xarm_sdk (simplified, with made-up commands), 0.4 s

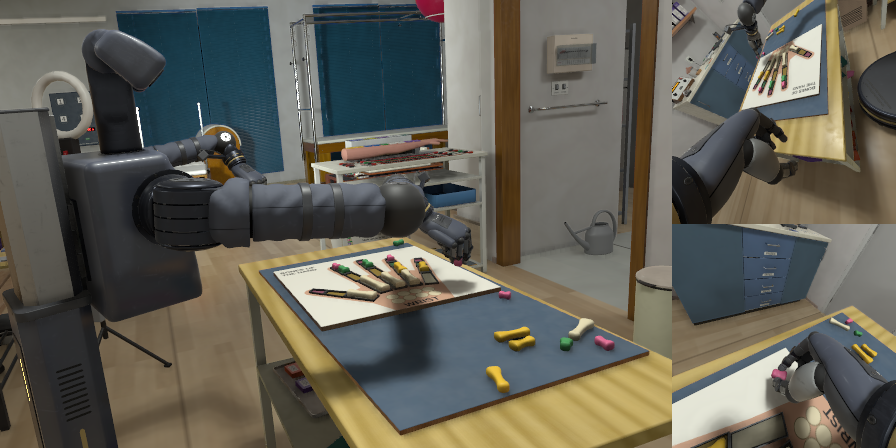R 697 -224 78, 36 11 -93, 31 -95 1, 3, tips 16 33 124, 16 58 126, 7 44 63, -10 42 56, -22 42 51. L 520 410 162, 0 0 -100, -24 97 0, 20, tips 15 -23 125, 15 -71 126, 7 -44 74, -10 -41 66, -21 -39 60. Base. Camera -248 -1002 463, 59 77 -23, 78 -62 -8
right.set_servo_cartesian([697.4, -223.9, 77.9, 179.6, -21.9, 17.9])
right.set_gripper_position(27)
right.move_thumb(15.5, 33.4, 124.0)
right.move_index(16.2, 58.4, 125.6)
right.move_middle(6.7, 44.5, 63.5)
right.move_ring(-10.3, 41.9, 55.9)
right.move_little(-21.8, 41.8, 51.0)
left.set_servo_cartesian([520.0, 410.3, 161.8, 179.9, 0.1, -165.9])
left.set_gripper_position(175)
left.move_thumb(14.7, -22.5, 124.5)
left.move_index(15.1, -71.0, 126.0)
left.move_middle(6.7, -43.6, 73.5)
left.move_ring(-9.9, -40.5, 66.0)
left.move_little(-21.1, -38.8, 59.8)
base.move(0.0, 0.0, 0.0)

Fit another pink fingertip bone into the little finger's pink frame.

right.set_servo_cartesian([733.4, -114.4, 77.4, 179.6, -22.1, 38.2])
right.set_gripper_position(0)
right.move_thumb(16.3, 44.4, 120.6)
right.move_index(17.6, 47.5, 121.9)
right.move_ring(-10.6, 42.1, 55.7)
right.move_little(-21.3, 41.8, 50.8)
left.set_servo_cartesian([520.0, 410.0, 162.1, 179.9, 0.1, -165.9])
left.set_gripper_position(174)
left.move_thumb(14.9, -22.2, 124.5)
left.move_index(14.3, -71.5, 125.8)
left.move_middle(6.6, -43.2, 73.3)
left.move_ring(-9.9, -40.2, 65.5)
left.move_little(-20.9, -38.7, 59.7)
